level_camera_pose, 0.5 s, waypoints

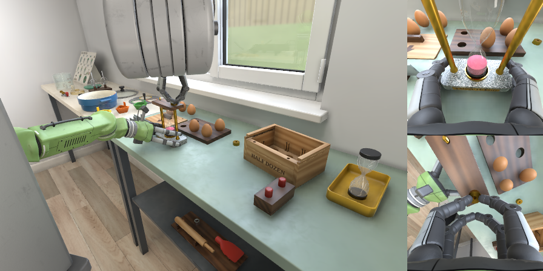R -109 210 745, 1 100 1, 95 -1 31, 10, tips 18 -12 144, 18 14 144, -18 5 141, -18 -6 141. L -159 360 792, 66 42 62, 68 0 -73, 102, tips 18 63 149, 18 -55 151, -18 -72 146, -18 79 143. Base. Camera 390, -2 43 90, 100 4 0
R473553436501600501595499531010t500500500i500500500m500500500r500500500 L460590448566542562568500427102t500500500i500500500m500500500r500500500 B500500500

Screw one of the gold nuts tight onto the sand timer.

R468553437500600500572500431000t500519489i500469482m500478486r500521487 L460590448566542562569500427088t500495501i500517501m500523506r500470508
